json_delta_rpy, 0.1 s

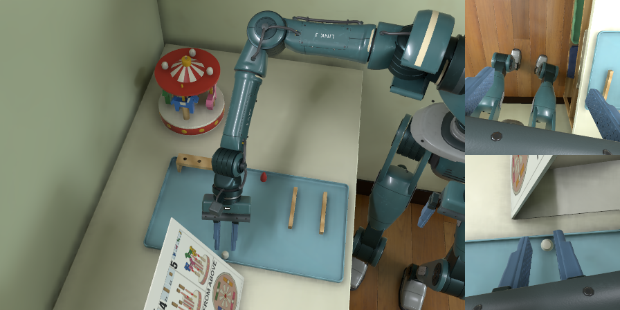R 462 -482 845, 54 19 -82, 35 -94 1, 27. L 349 -47 1060, 0 0 -100, 0 -100 0, 110. Base. Camera 877 -272 1870, -53 -24 -82, -40 91 -1

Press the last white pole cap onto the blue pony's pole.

{"right": {"position": {"x": 0.2, "y": -0.1, "z": -8.8}}}
